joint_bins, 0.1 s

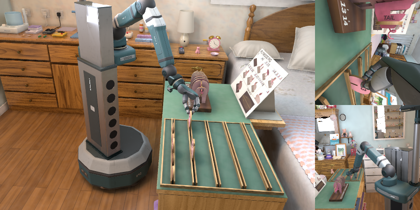R joints 94 51 100 -32 -64, -10 -673 78, -58 -52 -63, 67 -74 0, 1, tips 15 39 124, 22 55 126, 4 55 125. Torso joints 591. Base. Camera -893 -1308 706, 63 61 -49, 71 -70 3

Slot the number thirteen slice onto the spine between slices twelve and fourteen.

128 124 129 131 128 0 128 128 128 128 128 128 128 128 128 128 128 128 128
